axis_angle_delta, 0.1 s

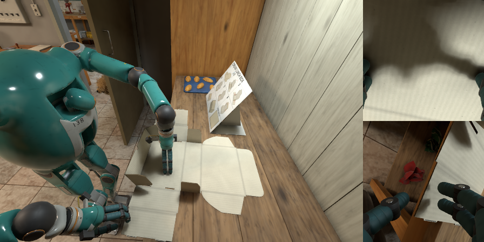R 404 -327 19, 46 34 -82, 68 46 57, 35, tips 0 -26 145, 12 26 147, -12 25 147. L 509 -50 16, -1 -1 -100, -20 98 0, 126, tips 0 75 145, 12 -74 147, -12 -74 147. Base. Camera 614 -509 599, -8 78 -62, 99 11 2

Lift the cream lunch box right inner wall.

right position: 1.7 0.0 -1.2; rotation: 0.13 -0.99 -0.02 0.8; gripper: 3.6; thumb: 0.0 0.0 0.1; index: 0.0 0.0 0.0; middle: 0.0 0.1 0.1
left position: 0.0 0.1 -1.2; rotation: 0.74 0.68 -0.01 0.7; gripper: 11.7; thumb: 0.0 -1.2 0.4; index: 0.0 0.4 0.2; middle: 0.0 0.8 0.3
